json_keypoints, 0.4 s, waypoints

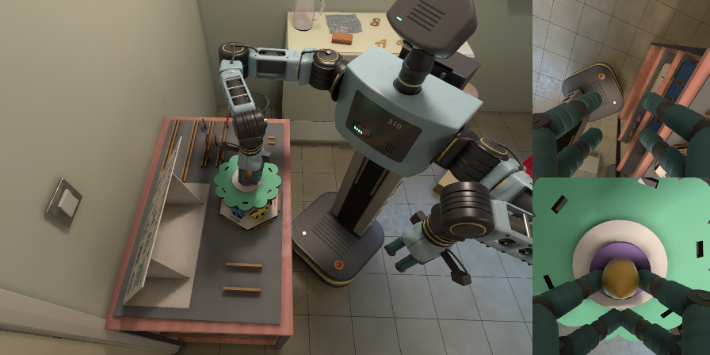R 412 -193 187, -1 0 -100, -86 -52 0, 21, tips 19 -19 129, 19 18 130, -19 5 125, -19 -6 125. L 359 250 307, 0 0 -100, 91 -41 0, 33, tips 19 25 131, 19 -25 131, -19 -25 131, -19 25 131. Base. Camera 717 186 936, -37 -39 -84, -72 69 0
{"right": {"points": [412.7, -192.9, 307.0, 429.7, -181.9, 187.0, 394.5, -203.1, 187.1], "thumb": [18.8, -19.0, 129.5], "index": [18.6, 18.3, 130.0], "middle": [-18.6, 4.8, 125.3], "ring": [-18.6, -5.6, 125.3]}, "left": {"points": [359.4, 249.7, 426.7, 383.6, 238.9, 306.7, 335.2, 260.7, 306.7], "thumb": [18.6, 24.7, 131.0], "index": [18.6, -24.5, 131.3], "middle": [-18.6, -25.2, 131.1], "ring": [-18.6, 24.7, 130.8]}, "base": [0.0, 0.0, 0.000]}

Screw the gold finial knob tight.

{"right": {"points": [419.9, -190.3, 308.2, 432.5, -187.7, 188.2, 406.7, -192.0, 188.2], "thumb": [19.0, 1.8, 119.6], "index": [17.6, -14.8, 110.2], "middle": [-18.6, -11.7, 114.7], "ring": [-18.6, 11.5, 114.5]}, "left": {"points": [359.3, 249.5, 426.7, 383.7, 238.7, 306.7, 335.1, 260.6, 306.7], "thumb": [18.6, 24.4, 131.1], "index": [18.6, -24.8, 131.3], "middle": [-18.6, -25.4, 131.1], "ring": [-18.6, 24.0, 130.4]}, "base": [0.0, -0.1, 0.000]}
